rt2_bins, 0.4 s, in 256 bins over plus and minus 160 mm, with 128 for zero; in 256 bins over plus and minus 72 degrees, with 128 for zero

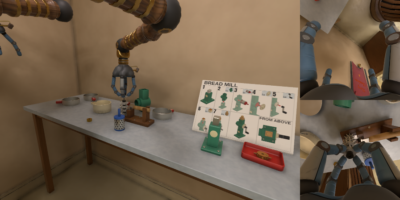R 711 83 162, 0 0 -100, -81 -59 0, 34, tips 0 -27 177, 27 -1 177, 0 26 178, -27 -1 177. L 279 678 389, 0 0 -100, 0 -100 0, 195, tips 0 110 179, 110 0 179, 0 -110 179, -110 0 179. Camera 77 -555 365, 79 55 -26, 58 -82 3

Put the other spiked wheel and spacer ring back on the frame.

0 128 129 125 128 128 128 229 128 128 128 128 128 128 128 128 128 128 128 128 128 128 128 128 128 128 0 128 128 128 128 128 128 128 128 128 128 128 128
